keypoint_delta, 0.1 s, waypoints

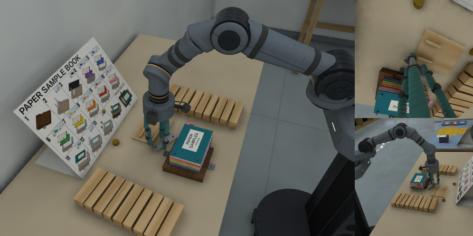R -71 804 672, -5 100 -4, -67 0 74, 48. Base. Camera 832, 0 72 70, 100 0 0

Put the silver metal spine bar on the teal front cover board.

R500506500 B500500500
